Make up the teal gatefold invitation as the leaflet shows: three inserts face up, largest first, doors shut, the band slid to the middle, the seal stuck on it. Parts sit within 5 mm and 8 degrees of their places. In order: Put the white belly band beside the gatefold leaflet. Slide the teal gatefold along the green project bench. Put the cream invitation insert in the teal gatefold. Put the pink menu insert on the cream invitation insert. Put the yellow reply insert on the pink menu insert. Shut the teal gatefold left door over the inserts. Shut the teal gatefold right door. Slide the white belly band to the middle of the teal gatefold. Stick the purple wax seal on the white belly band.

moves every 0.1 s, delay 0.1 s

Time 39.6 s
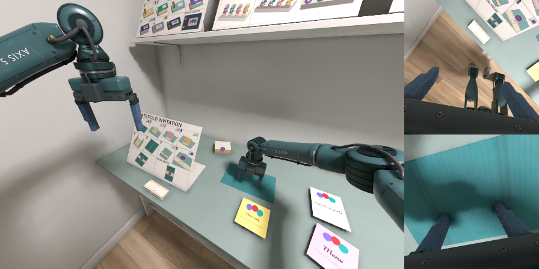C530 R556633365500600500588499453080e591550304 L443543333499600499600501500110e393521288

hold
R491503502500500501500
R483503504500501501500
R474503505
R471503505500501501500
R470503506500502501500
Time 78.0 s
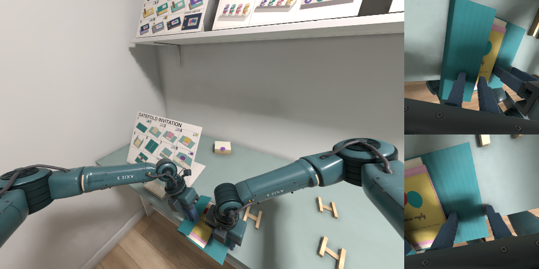C530 R518633304504600498586496448050e586548307 L493627317540588476575453454018e405562299

L497507502
L497505502
L497503502
L496502503
L496502503
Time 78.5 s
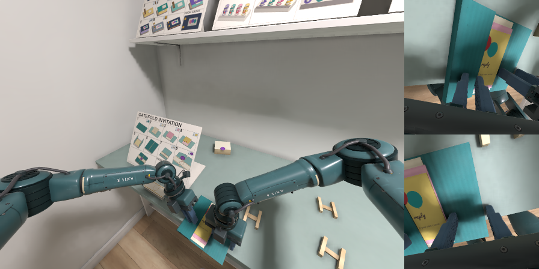C530 R518633304504600499586496448050e585548307 L492629317540588475575453454013e405564299

L497502503
hold
hold
hold
hold
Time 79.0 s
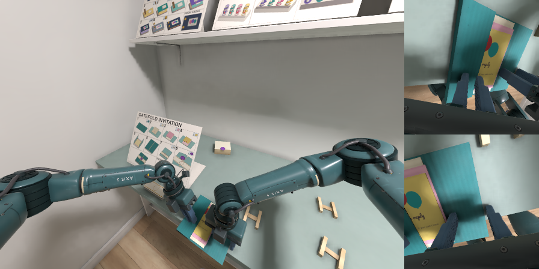C529 R518633304504600499586496448050e585548307 L491629318540588475575453454013e404564298

hold
R497502494501499503500 L499504502
R495497489504499508500 L499505502
R493494485507500512500 L499505501
R492493484508500514500
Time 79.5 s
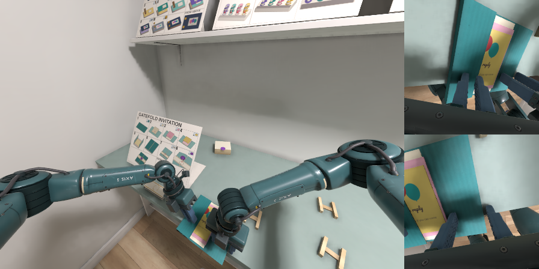C530 R517632301496600503586505449050e588548306 L492629318540588475575453454012e404564298

R491496482508500515500e518508490
R491499483508500514500e515513490
R492505488506500511500e509516492
R494510495504500507500
R495508500
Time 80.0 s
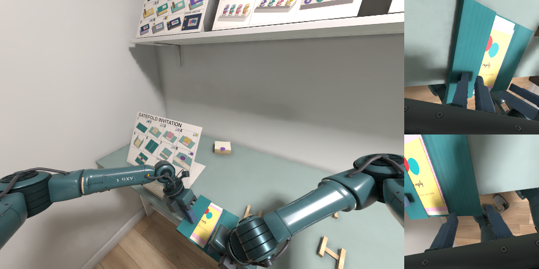C529 R512632293472595516581532451050e596554302 L491629318540588475575453454012e404564298

R495503503
R495500504
R496499503
R497497502
R498494501
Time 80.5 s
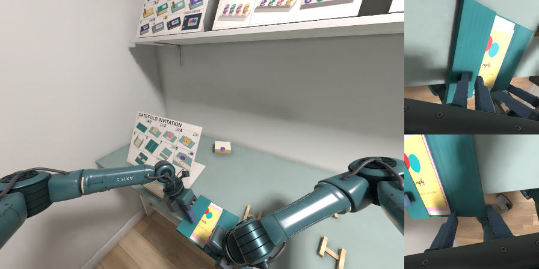C530 R510632294471594517581533451051e595556302 L491629318540588475575453454012e404564298

R498490502
R496487502
R493486501498499502500e497490502
R490486500495498504500e500489501
R492486507493497505500e507486498
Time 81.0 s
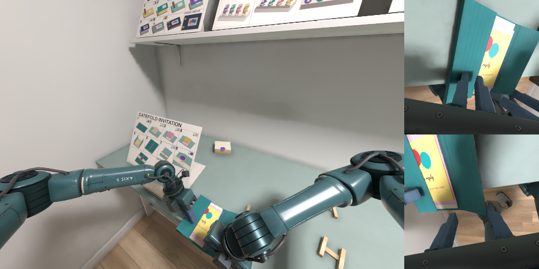C530 R508627294470594515581533451051e595553303 L491629318540588475575453454013e404564298

R496487516491496506500e511482495
R499489527490495506500e511483494
R501491535488495505500e510489495
R502493539488496505500
R504496540488496506500
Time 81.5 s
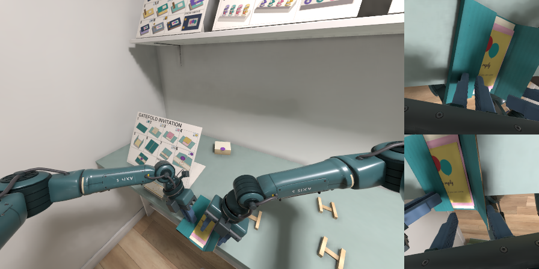C529 R507621306462592494582531451051e599545301 L491629318540588476575453454013e404564298

R505499539487496505500
R505501538486496504500
R504502536487496503500
R503505533488496502500
R501508527489497501500
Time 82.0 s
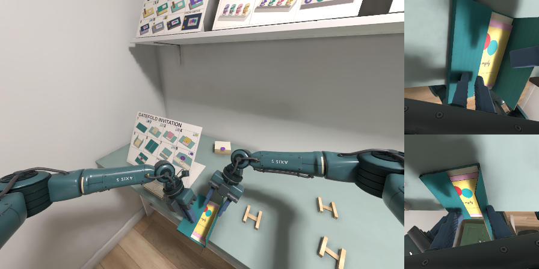C530 R510621325456585470583525450051e595552302 L491629318540588476575453454013e404564298

R498510521490498500500
R495511515492499497500
R492513511495500495500
R491513508497500494500
R493513506497500494500
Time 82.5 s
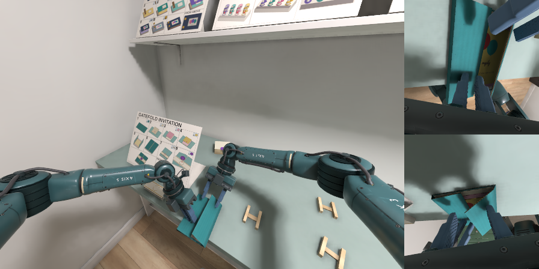C530 R507626334461581456585513449051e581558307 L491629318540588476575453454013e404564298

R495511504498500495500
R497510502499500497500
R500506500
R502505499
R504505498
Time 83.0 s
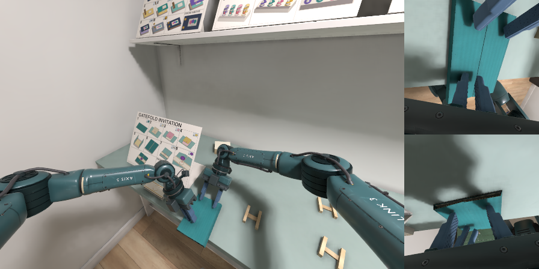C529 R506629335466581453586506449050e573560309 L491629319540588476575453454013e404564298

R505505497
R505507497498500496500
R504508498496500493500
hold
hold
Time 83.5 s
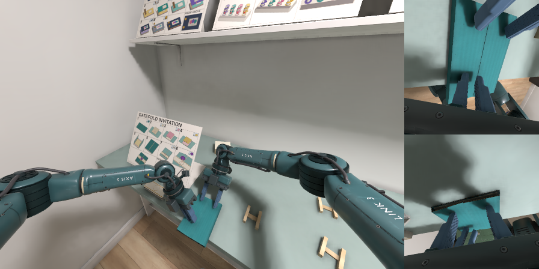C530 R507629335470581450586500449050e571560310 L492629318541588476575453454012e405564298

hold
hold
hold
L499493498499500501540
L498483499499498501540
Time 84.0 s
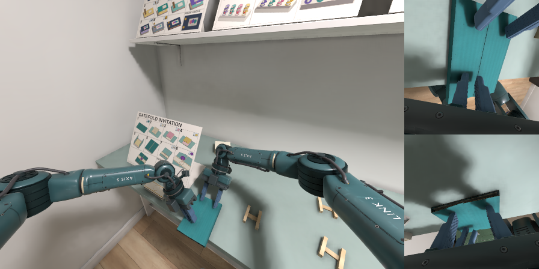C530 R507629335470581450586500449050e571560310 L491629318540588476575453454013e404564298

L497478504501492502540
L495481507502486504533
R502506498 L491485510502483504500
L487489512501482505500e491485497
L485492514501482505500
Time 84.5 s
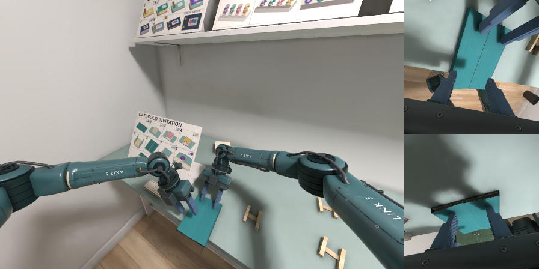C530 R507629335470581450586500449050e571559310 L488620321539591487586459470056e400558297

L484495515501483505500
L483498515501483505500
L483499515500483506500
L483500514500482506500
L483500515500482505500
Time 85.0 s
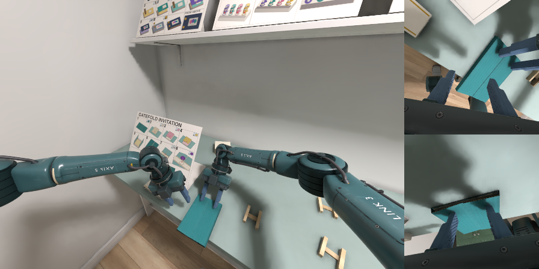C530 R507629335471582450586500449050e571559310 L479618329532595499595468500058e397553295

L483501515499483505500
L483501514499483506500
L483501514499482506500
L482501514498482505500
L482501514498483505500
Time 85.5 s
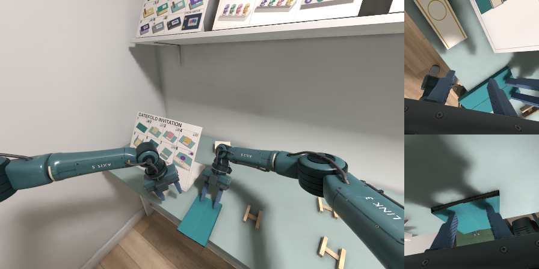C530 R507629335471582450586500449050e571559310 L470618336521598507592478532058e395551295

L483501513498483505500
L483502513497483505500
L483502513497483505500
L483502513497483504500
L483502512497483504500
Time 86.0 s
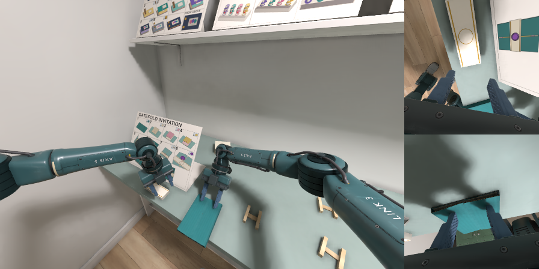C530 R507629335471582450586500449050e571559310 L460619343509599507579488560058e396549295

L483502513496482504500e506495505
L484502513496482504500
L484502512496483503500
L486503510496485503500
L491502506498491502500
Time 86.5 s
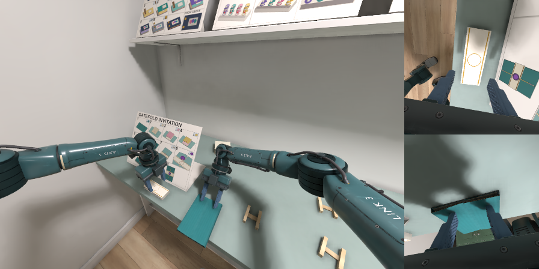C530 R507629335471581450586500449050e571559310 L451620350501600501556498583058e398548297

L497501502499497501500
hold
hold
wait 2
L501501501
hold
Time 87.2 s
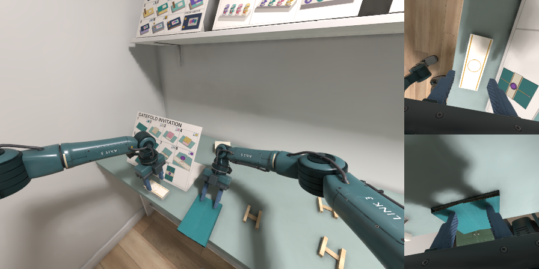C530 R507629335471581450586499449050e571559310 L450620351500600500552500586058e399548298

hold
hold
L497508503
L494516505
L494520505
L496518505
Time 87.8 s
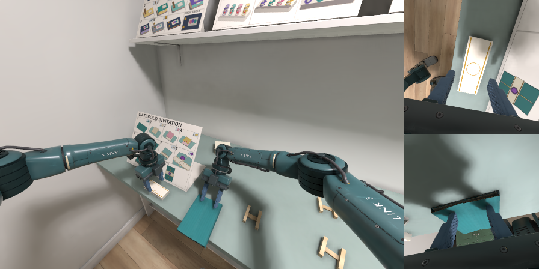C530 R507629335471581450586499449050e571559310 L448623352500600500552500586058e400550298

L497516503
L499512501
L500507500
hold
hold
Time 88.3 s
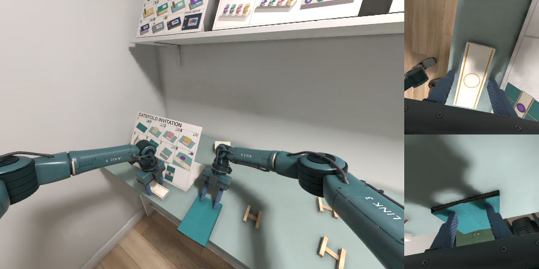C530 R507629335471581450586499449050e571559310 L447630353500600500552500586058e401553298

L500500500500500500478
hold
hold
hold
hold
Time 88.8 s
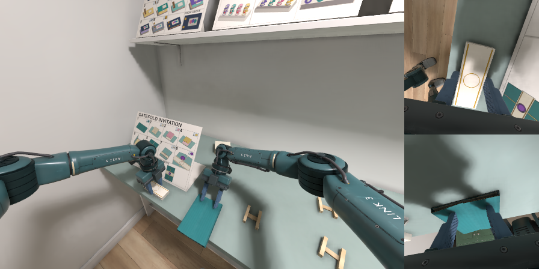C530 R507629335471581450586499449050e571559310 L447630353500600500552500586043e401553298

hold
L500488500500500500492
L503476496
L511472484
L519475472500499500500
L524481464
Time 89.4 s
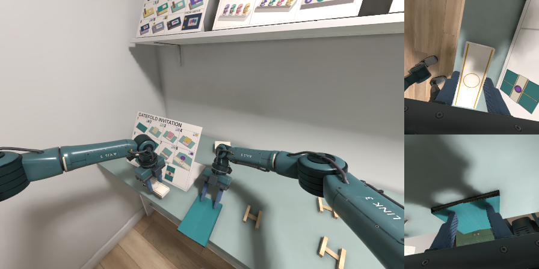C530 R507629335471581450586499449050e571559310 L450621348500600500552500586043e399550297

L527487460499498500500
L528494458
L527497458499498500500
L528501457e505499504
L528504457499499499500e508500506
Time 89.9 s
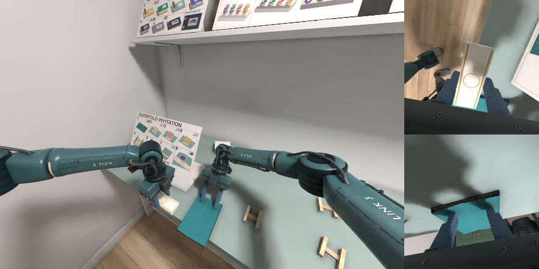C530 R507629335471581450586499449050e571559310 L465616326500600500549500587043e397547296

L528508458500499499500
L528511459499498500500
L528513460
L526513461500499500500
L521511467500499500500
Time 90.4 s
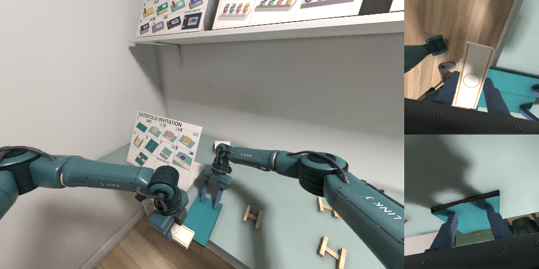C530 R507629335471581450586499449050e571559310 L480620304500600500547500588043e405550301

L516509476
L509505488499499500500
hold
L500500500
hold
L500501501501500499500
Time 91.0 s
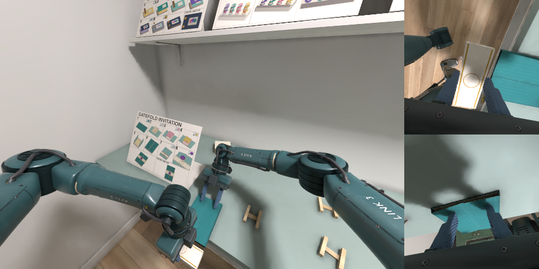C530 R507629335471581450586499449050e571559310 L485623295500600500545500589043e412554305

L501505504506500497500
L502510507511501495500
L502513508513501493500
L503513508512501493500
L503513506509501495500
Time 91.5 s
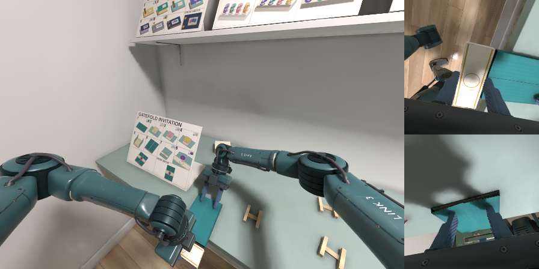C530 R507629335471581450586499449050e571559310 L486626298507599513546485588043e410556303

L502512505
L501512503
L501510502501500500500
L500506501
hold
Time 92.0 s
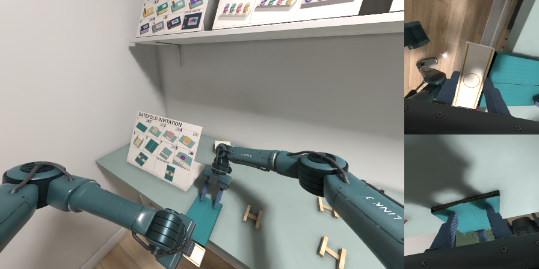C530 R507629335471581450586499449050e571559310 L487632300512597522545475586043e409561302

hold
hold
L500501501
L501499502
L502499503499499500500
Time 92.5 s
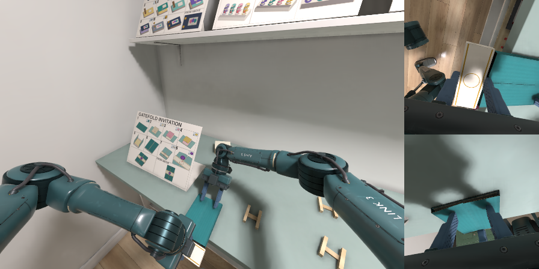C529 R507629335471581450586499449050e571559310 L487632300512597522545475586043e409561302

L502499504
L501499503
hold
L501498501
L501497501
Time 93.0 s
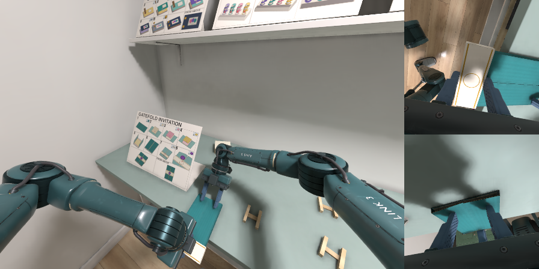C530 R507629335471581450586499449050e571559310 L487632301512597522545475586043e409560302

L501497501499500501500
L501498502498500501500
L502497504495500503500
L502497505492500504500
L502498504494500503500e506492504
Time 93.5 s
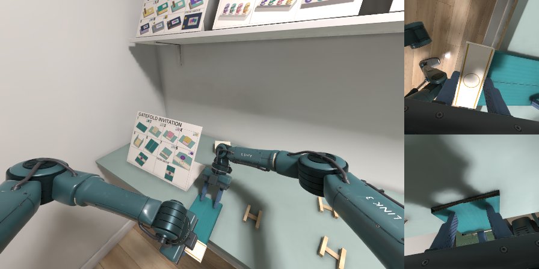C530 R507629335471581450586499449050e571559310 L488630302508598516546482587043e411559303

hold
hold
L500500500
L500499501499500500500
L502498503496500502500
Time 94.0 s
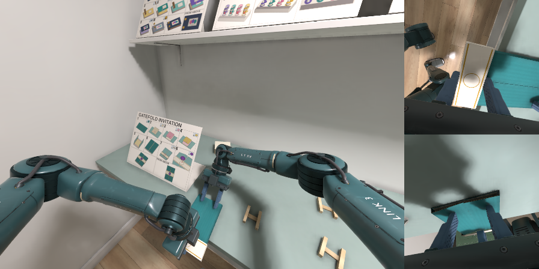C530 R507630335471581450586499449050e571560310 L488631302506599512546486588043e413558304

L504497507492500504500
L505497510492500504500
L505498511494500503500
L506498512496500501500
L508499514499500500500
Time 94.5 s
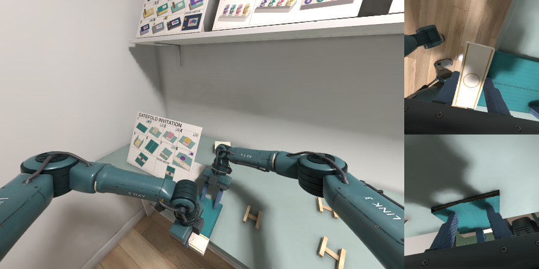C530 R507630335471581450586499449050e571560310 L490630306500600500546499589043e417556306

L509500516
L510501518
L510500519
L510500519
R501506499 L510500518
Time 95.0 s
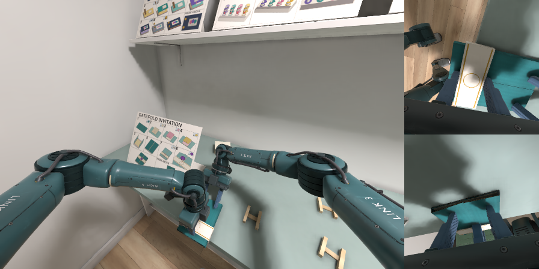C530 R507630335471581450586499449050e571560310 L495630315500600500546500589043e422557308

L509499517
L509499516
L508499515
L505499509
hold
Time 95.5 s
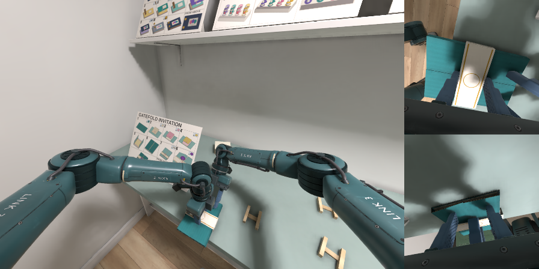C530 R507630335471582450586499449050e571560310 L499630323500600500547500589043e428557309

hold
hold
L500500501500500500514
L500500501500500500513
hold
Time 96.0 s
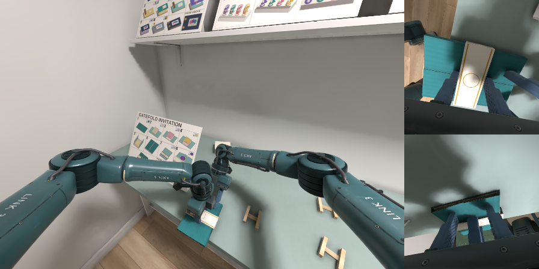C530 R507630335471582450586499449050e571560310 L499630324500600500546500589050e428557309

L500501500
hold
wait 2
R503493500501500500514 L499489500
R508480503503499499500 L497478500500501500500
R522474512507497497500 L488471500502506502500
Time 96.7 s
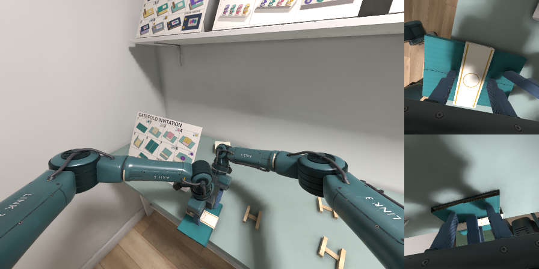C530 R507629335471582450586499449051e571559309 L499629323500600500546500589056e428556309

R536477520509496495500 L478471499503512505500
R546485526511495494500 L470474500503515506500
R549492528512495494500 L466478500504515506500
R550496528512495494500 L463481500504514505500
R550497528511495494500 L463483500504514505500
